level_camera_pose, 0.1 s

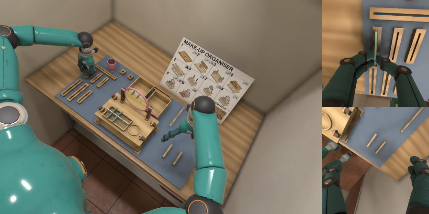R 229 775 351, 1 100 -2, 99 0 12, 126, tips 0 -81 142, 12 80 143, -12 79 144. L -233 965 787, -7 100 3, 83 7 -56, 0, tips 0 7 145, 12 -7 146, -12 -6 147. Base. Camera 1020, 15 84 53, 98 -17 0
R557694338501600498599500512126t500500500i500500500m500500500 L442741447493600503583507444000t500500500i500500500m500500500 B500500500

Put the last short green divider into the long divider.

Rm500501500 L442735447493600503583507444000t500472482i500522488m500525486
